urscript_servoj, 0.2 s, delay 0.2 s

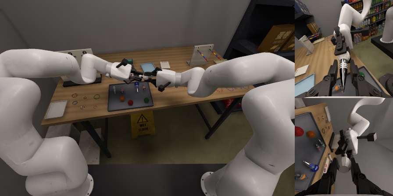R joints 40 11 -29 124 108 77 140, 547 -11 180, 18 98 -4, 9 2 100, 33. L joints -10 17 18 109 75 78 -140, 556 50 180, -10 -97 -23, -95 16 -27, 30. Camera -24 0 644, 66 0 -75, -1 -100 0
servoj([0.6972, 0.1967, -0.5081, 2.1727, 1.8763, 1.3451, 2.4474]) # right
rq_move(161) # right
servoj([-0.1745, 0.3015, 0.3101, 1.8977, 1.3166, 1.3676, -2.4421]) # left
rq_move(170) # left

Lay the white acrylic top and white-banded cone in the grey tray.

servoj([0.6973, 0.1966, -0.5079, 2.1730, 1.8778, 1.3451, 2.4467]) # right
rq_move(254) # right
servoj([-0.0006, -0.0046, 0.3499, 2.0148, 0.8229, 0.8298, -1.9949]) # left
